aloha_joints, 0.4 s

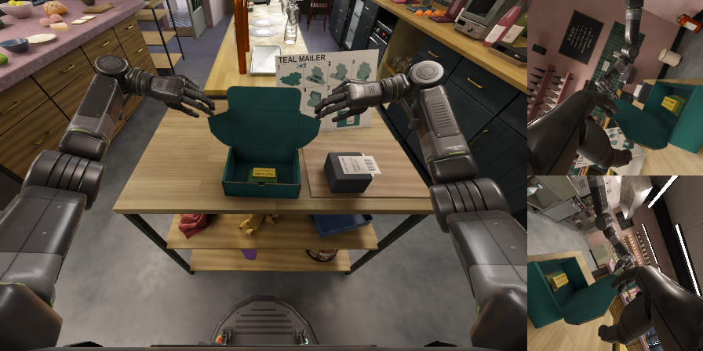R joints 63 31 -25 59 112 -92 -97, 576 -184 1073, 32 59 -74, -37 80 48, 64, tips 15 7 124, 24 86 125, 7 87 125, -10 40 66, -21 39 60. L joints 73 26 -33 41 115 -98 -107, 597 179 1073, 26 -62 -74, 44 76 -48, 64, tips 15 -8 125, 24 -87 126, 6 -86 125, -10 -40 66, -21 -39 60. Torso joints 314. Base. Head 0 49. Camera 84 0 1401, 64 0 -77, 0 -100 0
[1.272, 0.456, -0.574, 0.709, 2.002, -1.719, -1.869, 0.66, 0.015, -0.008, 0.125, 0.024, -0.087, 0.126, 0.006, -0.086, 0.125, -0.010, -0.040, 0.066, -0.021, -0.039, 0.060, 1.099, 0.535, -0.435, 1.032, 1.949, -1.610, -1.687, 0.67, 0.015, 0.007, 0.124, 0.024, 0.086, 0.125, 0.007, 0.087, 0.125, -0.010, 0.040, 0.066, -0.021, 0.039, 0.060, 0.314, 0.000, 0.000, 0.000, 0.000, 0.850]

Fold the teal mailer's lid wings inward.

[1.365, 0.389, -0.598, 0.489, 1.972, -1.813, -2.040, 0.67, 0.015, -0.007, 0.125, 0.024, -0.087, 0.126, 0.006, -0.086, 0.125, -0.010, -0.040, 0.066, -0.021, -0.039, 0.060, 1.163, 0.498, -0.449, 0.898, 1.943, -1.689, -1.815, 0.67, 0.015, 0.007, 0.124, 0.024, 0.087, 0.125, 0.007, 0.087, 0.125, -0.010, 0.040, 0.066, -0.021, 0.039, 0.059, 0.314, 0.000, 0.000, 0.000, 0.002, 0.849]
